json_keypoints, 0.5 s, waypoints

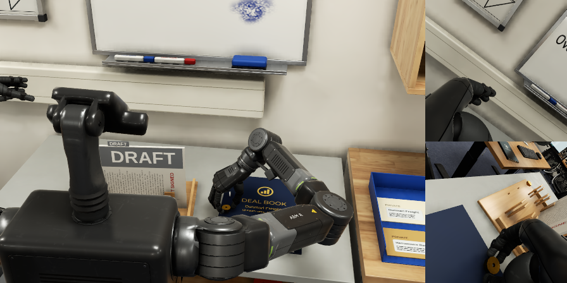R 472 -211 931, 9 4 -100, -37 93 0, 21, tips 14 29 125, 24 65 125, 6 65 126, -10 43 56, -22 42 51. L 527 341 1251, 50 -81 -30, -85 -52 -1, 96, tips 15 12 123, 21 -106 124, 4 -106 125, -13 -107 122, -28 -104 102. Base. Camera -687 -277 1823, 86 8 -50, 9 -100 -1
{"right": {"points": [461.2, -216.0, 1050.5, 479.5, -230.5, 931.0, 464.5, -192.2, 931.2], "thumb": [14.3, 28.6, 124.7], "index": [24.5, 65.0, 125.2], "middle": [5.7, 64.5, 125.8], "ring": [-10.3, 42.7, 55.7], "little": [-21.9, 41.9, 50.9]}, "left": {"points": [467.5, 438.5, 1287.2, 477.9, 310.8, 1250.6, 576.9, 371.1, 1251.8], "thumb": [15.0, 12.0, 123.1], "index": [21.1, -105.7, 124.2], "middle": [4.0, -106.2, 125.3], "ring": [-12.6, -106.9, 121.5], "little": [-28.1, -104.4, 102.2]}, "base": [0.0, 0.0, 0.000]}

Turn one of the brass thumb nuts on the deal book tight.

{"right": {"points": [461.4, -216.2, 1050.6, 481.0, -235.2, 931.0, 462.3, -187.9, 931.2], "thumb": [15.2, 24.5, 124.7], "index": [23.3, 68.6, 125.2], "middle": [6.7, 69.2, 125.3], "ring": [-10.2, 40.5, 63.2], "little": [-21.1, 39.3, 58.8]}, "left": {"points": [467.6, 438.3, 1287.2, 478.0, 310.6, 1250.7, 577.0, 370.9, 1251.9]}, "base": [0.0, -0.2, 0.000]}
